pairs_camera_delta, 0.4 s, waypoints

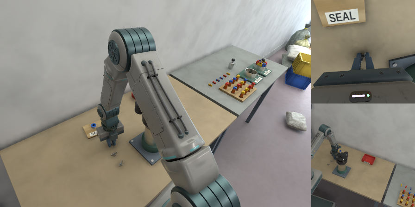R -212 193 875, -10 76 65, 84 -29 47, 12. Base. Camera 1529, 10 -75 -65

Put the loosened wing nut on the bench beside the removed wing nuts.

position x=+0 y=+2 z=+2 grip=+23 | base forward=+0 left=+0 turn_left=+0.1
